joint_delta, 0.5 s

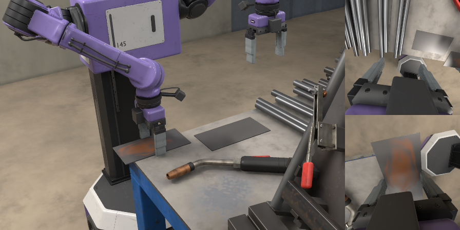R joints 118 29 48 103 93 71 -51, 474 -125 15, -5 0 -100, -100 0 5, 94. L joints 151 38 32 102 -22 -88 59, 492 250 194, 0 0 -100, 0 -100 0, 94. Torso joints 584. Camera 1442 -517 633, -80 38 -46, 46 89 -7

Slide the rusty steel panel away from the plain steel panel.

R577532473646366419693500
